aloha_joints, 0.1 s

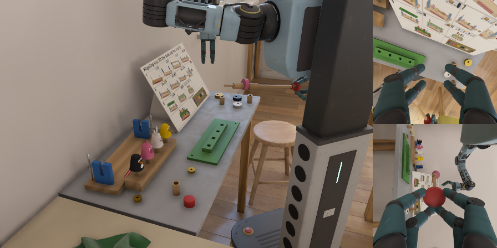R joints 50 72 -122 111 22 60 8, 233 -114 147, 12 98 13, 1 -14 99, 28, tips 19 -23 130, 19 21 130, -19 5 130, -19 -4 131. L joints 108 63 -104 123 -82 87 37, 397 221 264, 0 0 -100, 93 -37 0, 36, tips 19 26 131, 19 -26 131, -19 -26 131, -19 26 131. Torso joints 726. Base. Camera -765 716 631, 84 -28 -47, -33 -94 -3
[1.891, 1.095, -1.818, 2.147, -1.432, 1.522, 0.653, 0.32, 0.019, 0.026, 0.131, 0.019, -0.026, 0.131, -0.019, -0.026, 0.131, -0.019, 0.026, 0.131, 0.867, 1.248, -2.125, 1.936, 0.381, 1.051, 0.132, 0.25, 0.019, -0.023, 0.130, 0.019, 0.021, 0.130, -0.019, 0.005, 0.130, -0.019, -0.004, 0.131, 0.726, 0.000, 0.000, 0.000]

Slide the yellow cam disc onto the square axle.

[1.892, 1.097, -1.817, 2.151, -1.433, 1.522, 0.655, 0.33, 0.019, 0.026, 0.131, 0.019, -0.027, 0.131, -0.019, -0.026, 0.131, -0.019, 0.026, 0.131, 0.865, 1.246, -2.126, 1.935, 0.382, 1.055, 0.133, 0.11, 0.018, 0.010, 0.114, 0.025, -0.027, 0.090, -0.019, -0.037, 0.086, -0.019, 0.041, 0.084, 0.726, 0.009, 0.005, -0.109]
